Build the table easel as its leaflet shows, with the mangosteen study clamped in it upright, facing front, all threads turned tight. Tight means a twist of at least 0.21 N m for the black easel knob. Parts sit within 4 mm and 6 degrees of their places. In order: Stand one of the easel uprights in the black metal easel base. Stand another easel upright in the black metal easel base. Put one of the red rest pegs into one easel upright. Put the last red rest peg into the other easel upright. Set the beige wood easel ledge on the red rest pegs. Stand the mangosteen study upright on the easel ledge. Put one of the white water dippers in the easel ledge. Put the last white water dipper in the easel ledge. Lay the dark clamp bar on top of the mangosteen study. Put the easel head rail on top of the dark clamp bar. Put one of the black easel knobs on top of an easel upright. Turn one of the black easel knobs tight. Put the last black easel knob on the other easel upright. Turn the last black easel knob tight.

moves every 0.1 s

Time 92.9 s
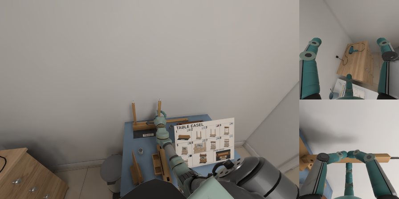C536 R517653415494503600552415506014t500486643i507499642m479511646e544643291 L350533190442530576580504560142t500582647i571459647m429459647e401481204 E468536

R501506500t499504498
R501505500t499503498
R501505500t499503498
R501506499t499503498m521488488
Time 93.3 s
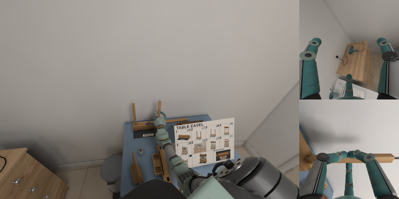C536 R517656415494503600552415506014t500486643i507499642m479511646e544643291 L350533190442530576580504560142t500582647i571459647m429459647e401481204 E468536

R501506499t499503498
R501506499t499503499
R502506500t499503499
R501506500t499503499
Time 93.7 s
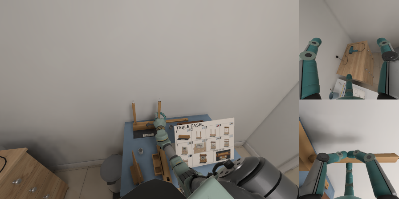C536 R517658415494503600552415506014t500486643i507499642m480512646e545643292 L350533190442530576580504560142t500582647i571459647m429459647e401481204 E468536

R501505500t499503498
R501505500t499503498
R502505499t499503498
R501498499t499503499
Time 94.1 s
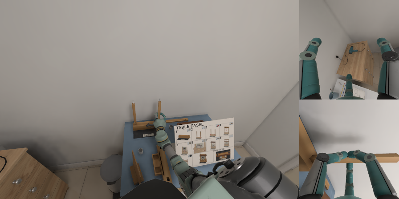C536 R517659416494502600552415505014t500487643i508500643m480513646e546642293 L350533190442530576580504560142t500582647i571459647m429459647e401481204 E468536

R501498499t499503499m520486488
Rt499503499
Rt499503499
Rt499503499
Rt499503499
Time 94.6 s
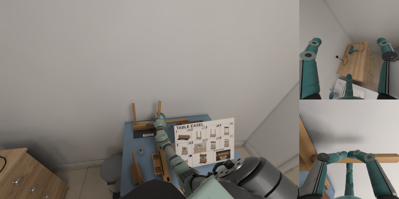C536 R517659415494503600552415506014t500487643i508500643m480513646e545642292 L350533190442530576580504560142t500582647i571459647m429459647e401481204 E468536

Rt499502499i492500496m516489492
Rt500501500i496501499m506496498
Rt500499500i501501500m499500500
Rt500498500i502502500m498501500
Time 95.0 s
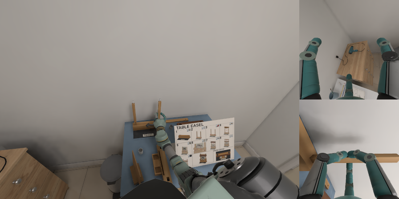C536 R517659415494503600552415506016t500486643i508499643m478514647e545642292 L350533190442530576580504560142t500582647i571459647m429459647e401481204 E468536

Rt500496500i503502500m498501499
Rt500495500i504503500m497502499
Rt500490502i513510503m494503500
Rt500491502i513511503m495502500
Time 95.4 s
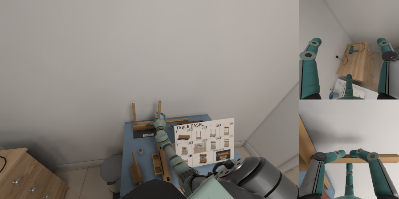C536 R517659415494503600552415506030t500479644i516505644m474516646e545642292 L350533190442530576580504560142t500582647i571459647m429459647e401481204 E468536

Rt500493502i511510503m499500500
Rt500496502m502498501
Ri503503501m503498500
R501498496t500498501
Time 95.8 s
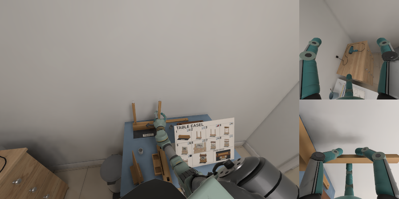C536 R517659415494503600552415506040t500473647i524513646m475515647e545642292 L350533190442530576580504560142t500582647i571459647m429459647e401481204 E468536

R502498491
R502498481m501499500
R503499472
R503498470
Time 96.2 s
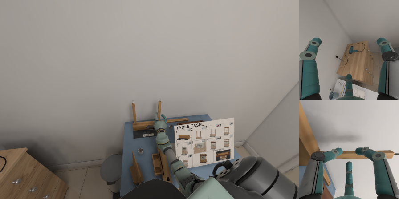C536 R517659409494503600552415506040t500472647i524513646m476514646e546644287 L350533190442530576580504560142t500582647i571459647m429459647e401481204 E468536

R503498473
R503498483
hold
Ri500501500
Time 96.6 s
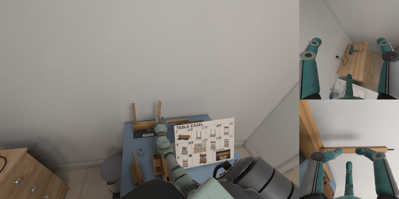C536 R518659404494503600552415506040t500472647i524513646m476514646e546646280 L350533190442530576580503560142t500582647i571459647m429459647e400481204 E468536

hold
hold
hold
R501498499
hold
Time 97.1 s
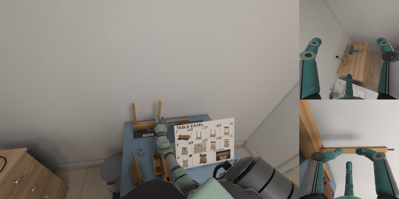C536 R517659403494503600552415506040t500472647i524514646m476514646e547646280 L350533190442530576580504560142t500582647i571459647m429459647e401481204 E468536

hold
hold
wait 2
R501500500
hold
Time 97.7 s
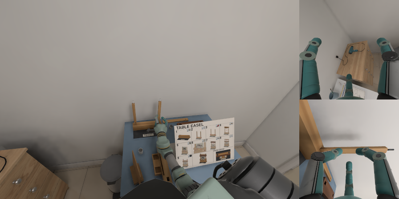C536 R517659403494503600552415506040t500472647i524514646m476514646e546646280 L350533190442530576580504560142t500582647i571459647m429459647e401481204 E468536

hold
hold
R498502499499499500500
R494505498497497501500
R487508497493495502500
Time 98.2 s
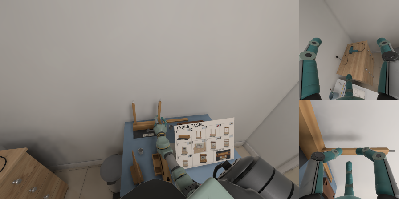C536 R516660403492505600553415508040t500472647i524514646m476514646e546646280 L350533190442530576580504560142t500582647i571459647m429459647e400481204 E468536

R480508497489494504500
R473504497487493505500e517496514
R468500496485492507500
R464494494484492508500
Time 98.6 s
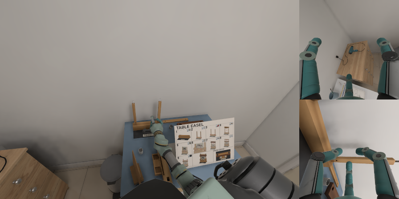C536 R507662402484519597556421525040t500472647i524514646m476514646e550645283 L350533190442530576580503560142t500582647i571459647m429459647e401481204 E468536

R461489491482491509500
R458484486481491507500
R457481480481491505500e506492524
R457482473482491501500e497494519
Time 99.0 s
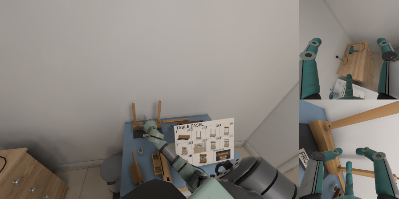C536 R492657397473537589558433546040t500472647i524514646m476514646e554642291 L350533190442530576580504560142t500582647i571459647m429459647e400481204 E468536

R460485468482491498500e490496514
R463490465483491495500e483498510
R467494465483491493500
R471500467483491492500
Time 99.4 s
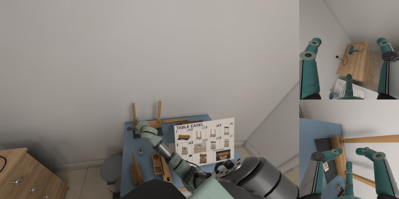C536 R479655385467555576548440564040t500472647i524514646m476514646e550642294 L350533190442530576580504560142t500582647i571459647m429459647e401481204 E468536

R474506469483491491500
R476510474483491492500
R479513479484491493500
R484511485487493495500
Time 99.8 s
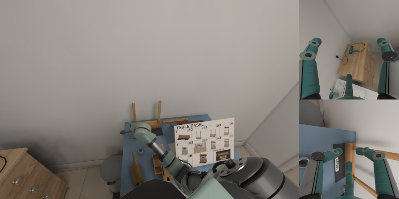C536 R471659376466572561536450579040t500472647i524514646m476514646e541641296 L350533190442530576580504560142t500582647i571459647m429459647e401481204 E468536

R490509490490495497500
R495505495494497498500
R499502498
hold
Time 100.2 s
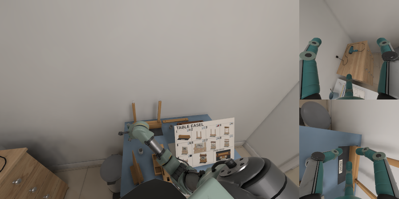C536 R468661374466577554531455584040t500472647i524514646m476514646e538640297 L350533190442530576580504560142t500582647i571459647m429459647e401481204 E468536

hold
hold
B498497507
B494491520
B489483537
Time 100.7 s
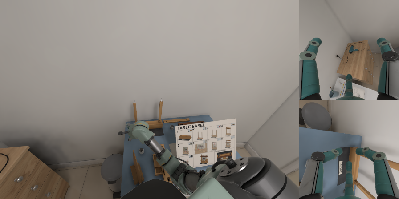C536 R469662373466577554531455584040t500472647i524514646m476514646e540640297 L351534190442531576580503560142t500582647i571459647m429459647e402481204 E468536

B485475551
B482470562
B480467569
B479466572
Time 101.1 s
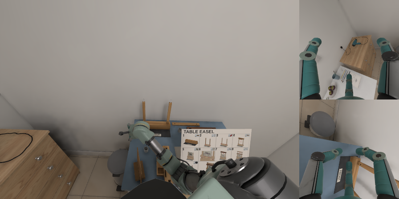C536 R469661374466577554532455584040t500472647i524514646m476514646e539640298 L351533190442530576580504560142t500582647i571459647m429459647e402481204 E468536

B480467569
B482470562
B485476551
B490483537
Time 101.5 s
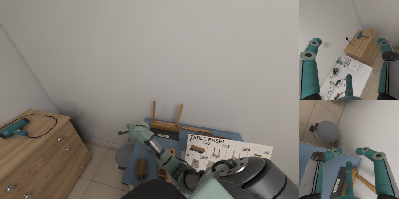C536 R468661374466577554531455584040t500472647i524514646m476514646e536640298 L350533191442530576580504560142t500582647i571459647m429459647e399481205 E468536

B495491519
B496496510
B492496516
B485491532
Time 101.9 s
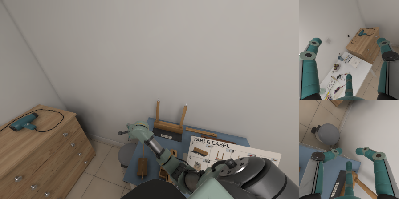C536 R468662373466577554531455584040t500472647i524514646m476514646e538640296 L350533191442531576580504560142t500582647i571459647m429459647e401481203 E468536

B478486548
B472482560
B469479568
B467478571
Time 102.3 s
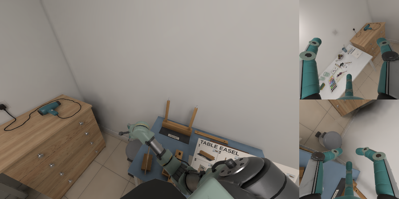C536 R470661373466576554531455583040t500472647i524514646m476514646e539640297 L352533190442530576580503560142t500582647i571459647m429459647e402481204 E468536

B468478570
B471480565
B476484555
B482488542
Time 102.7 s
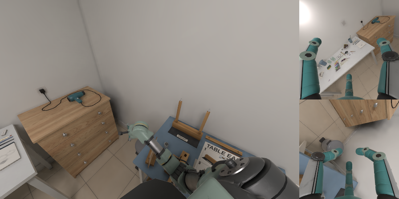C536 R468661374466577554531455584040t500472647i524514646m476514646e537640298 L350533191442530576580504560142t500582647i571459647m429459647e400481205 E468536

B488492526
hold
hold
hold
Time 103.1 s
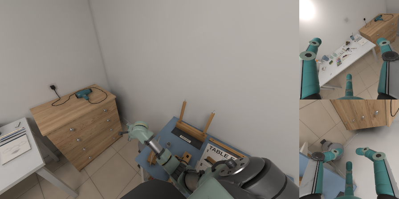C536 R468661374466577554531455584040t500472647i524514646m476514646e537640298 L350533191442530576580504560142t500582647i571459647m429459647e400481205 E468536

hold
hold
hold
hold
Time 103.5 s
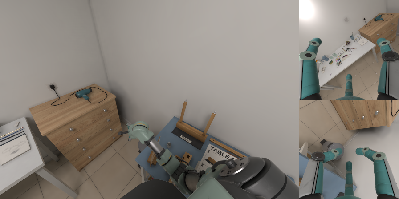C536 R469661373466577554531455584040t500472647i524514646m476514646e538640297 L350533190442530576580504560142t500582647i571459647m429459647e401481204 E468536

hold
hold
hold
hold
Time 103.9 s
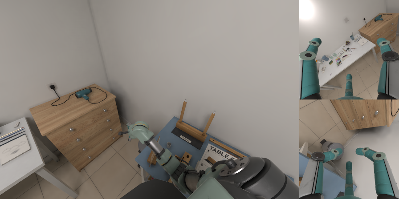C536 R468661374466577554531455584040t500472647i524514646m476514646e538640297 L350533190442530576580504560142t500582647i571459647m429459647e401481204 E468536

hold
hold
E488504
E466513
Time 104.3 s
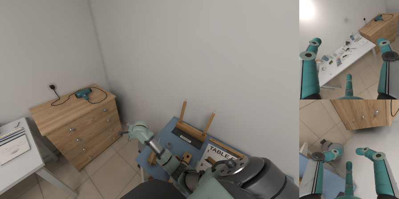C536 R467661373465577554531455584040t500472647i524514646m476514646e537640298 L351533189441530575580504560142t500582647i571459647m429459647e401481203 E468537

E443522
E435525
E449520
hold
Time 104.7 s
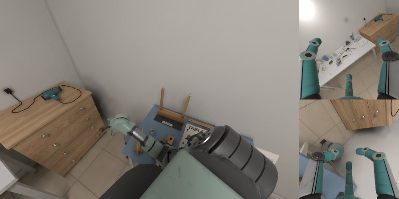C542 R435660363454577544511455589040t500472647i524514646m476514646e521638305 L364531156426530560563504577142t500582647i571459647m429459647e410479182 E454542

hold
hold
hold
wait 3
Rt500495502i505503502m495503502
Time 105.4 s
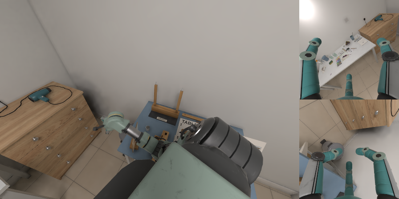C543 R429659360452577542507455589040t500472647i524514646m476514646e517638306 L367531151423530556560504580142t500582647i571459647m429459647e412479178 E452543

Rt500479505i518511505m482511505
Rt500464504i534520504m465520504
Rt500457499i540523499m460523499
Rt500465495i531518495m469518495
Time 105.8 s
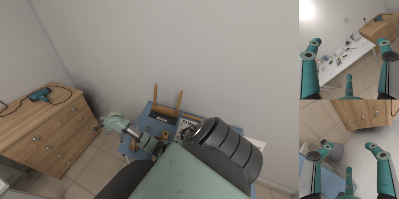C543 R429659360452577542507455589108t500438652i554531651m446531652e517638306 L367531151423530556560504580142t500582647i571459647m429459647e412479178 E452543

hold
hold
hold
hold
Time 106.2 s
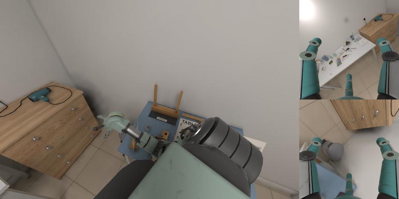C543 R429659360452577542507455589142t500418647i570541646m430541647e517638306 L367531151423530556560504580142t500582647i571459647m429459647e412479178 E452543

Rt500503500i498498500m502499500
Rt500513500i490494500m509495500
Ri489494500m510494500
Rt500510500i490494500m509494500
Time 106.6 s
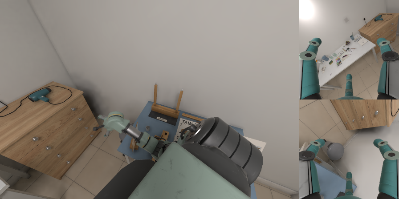C543 R429659360452577542507455589128t500429647i562536647m437536647e517638306 L367531151423530556560504580142t500582647i571459647m429459647e412479178 E452543

Rt500506500i490494500m509495500
Rt500505500i490494500m509495500
Rt500505500i490494500m510495500
Rt500506500i490494500m509495500
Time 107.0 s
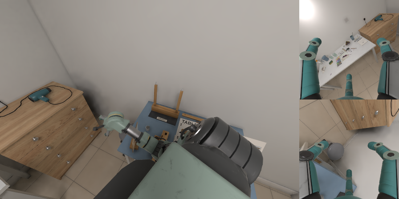C543 R429659360452577542507455589106t500436647i551529647m447530647e517638306 L367531151423530556560504580142t500582647i571459647m429459647e412479178 E452543

Rt500507500i490494500m510494500
Rt500508500i490494500m510494500
Rt500508500i490494496m510494499
Rt500508499i490494491m510494494
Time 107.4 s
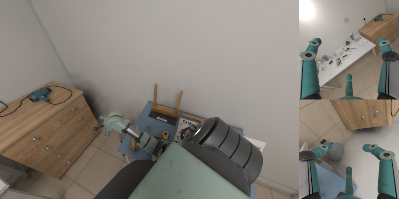C543 R429659360452577542507455589083t500445647i539522646m459524647e517638306 L367531151423530556560504580142t500582647i571459647m429459647e412479178 E452543

Rt500508500i489494488m510494490
Rt500508500i490494490m511494487
Rt500512494i490495494m510494491
Rt500512491i491495497m510494495
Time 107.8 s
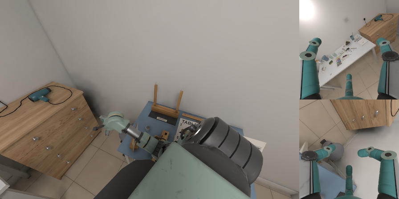C543 R429659360452577542507455589055t500456646i526515634m472516634e517638306 L367531151423530556560504580142t500582647i571459647m429459647e412479178 E452543

Rt500512488i494497499m509495498
Rt500512490i496497499m505497499
Rt500509495m503498500
Rt500507498
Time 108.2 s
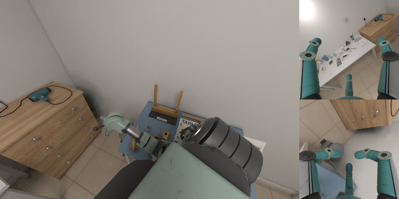C543 R429659360452577542507455589034t500471633i520511633m480512633e517638306 L367531151423530556560504580142t500582647i571459647m429459647e412479178 E452543

Rt500505500
Rt500505499
Rt500502500
Rt500502500
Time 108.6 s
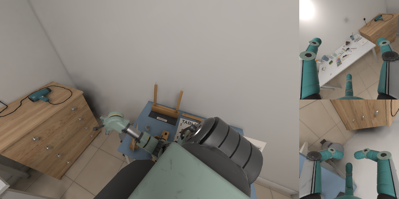C543 R429659360452577542507455589029t500477633i520511632m481511633e517638306 L367531151423530556560504580142t500582647i571459647m429459647e412479178 E452543

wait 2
R507495500501499500500
R513489499503497500500
R525480499506493500500
R536472498509490500500
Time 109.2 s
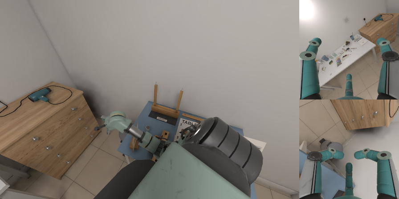C543 R433656360451575543504452588029t500478633i520511632m481511633e521638306 L367531151423530556560503580142t500582647i571459647m429459647e412479178 E452543

R545467499511487499500
R550464500512486498500
R551466503513485496500
R549468506513485493500
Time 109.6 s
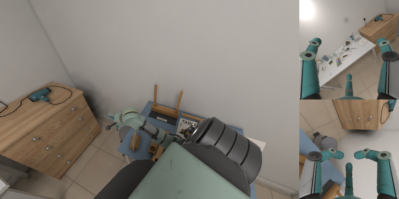C543 R448645360445570545490441580029t500478633i520511632m481511633e538637311 L367531151423530556560504580142t500582647i571459647m429459647e412479178 E452543

R546473509513485490500e550477531
R543477512512485488500e547473533
R540482515511486486500
R538485517510486485500
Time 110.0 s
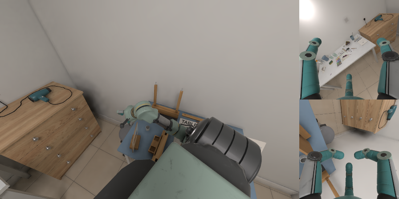C543 R463637364446571546468432567029t500478633i520511632m481511633e554629322 L367531151423530556560504580142t500582647i571459647m429459647e411479178 E452543

R534488519509486484500
R532490519508486484500
R530492520507487484500
R529493520507487483500
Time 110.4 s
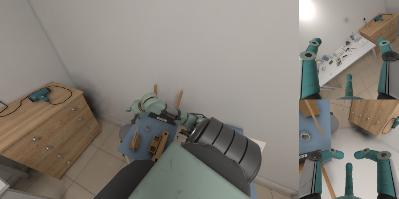C543 R474634370452575545446434552029t500478633i520511632m481511633e565618331 L367531151423530556560504580142t500582647i571459647m429459647e411479178 E452543

R527495520506487483500
R526497520506487482500
R525498520505487482500
R525499519504487482500e509474516
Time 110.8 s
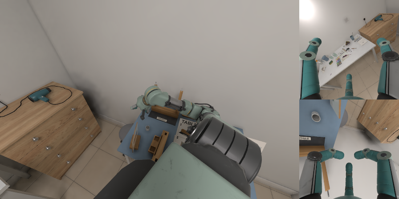C543 R483633377462581544426444538029t500478633i520511632m481511633e571607338 L367531151423530556560504580142t500582647i571459647m429459647e411479178 E452543

R525500517503487482500e507476514
R524500516502487481500e505478513
R524500515501487481500e502478513
R525501514501486481500
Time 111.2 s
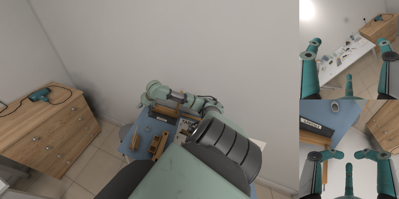C543 R491634383473587542411462523029t500478633i520511632m481511633e574598343 L367531151423530556560504580142t500582647i571459647m429459647e411479178 E452543

R525501513500486482500
R525502511499486482500
R525502511499487482500
R525503509498487482500
